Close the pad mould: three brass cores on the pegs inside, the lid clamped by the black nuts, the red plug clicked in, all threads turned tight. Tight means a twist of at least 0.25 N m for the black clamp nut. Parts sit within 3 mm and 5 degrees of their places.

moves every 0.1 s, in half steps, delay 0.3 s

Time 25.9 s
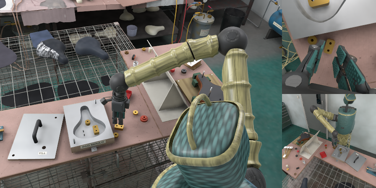C544 R490739455500600500513500599031e597627466

R499500498
hold
hold
hold
R502516499500500500512
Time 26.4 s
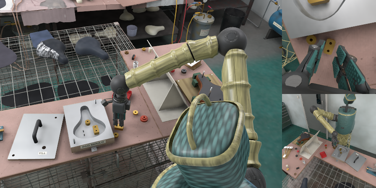C544 R490740455500600500513500599031e597627466

R503532500
R501538502
R500536500e491518511
R500528500
R500518500
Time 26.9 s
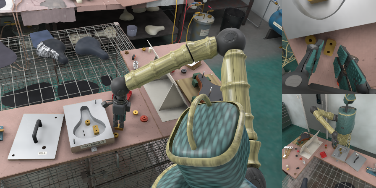C544 R491745455500600500513500599043e595629467

R500508500
hold
hold
R500500500500500500474
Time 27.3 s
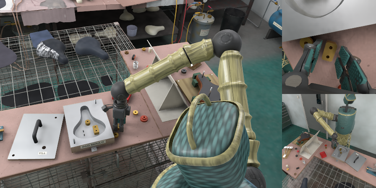C544 R491750455500600500513500599043e594631468

hold
hold
hold
R499494498
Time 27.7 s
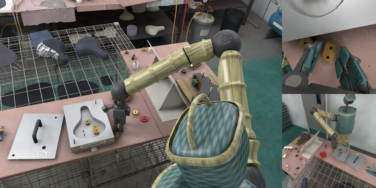C544 R491751455500600500513500599027e594631468

R499476498
R496452498500504500500
R490434495500518500500e511470482
R483426493500530500500e504464478
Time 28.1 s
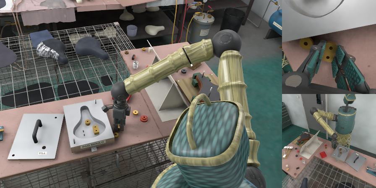C544 R491749455500600500513500599026e594630468

R475430490500536500500e492460473
R467436486500536500500e478460472
R455444481500536500500e462464472
R445454479500536500500e450468470
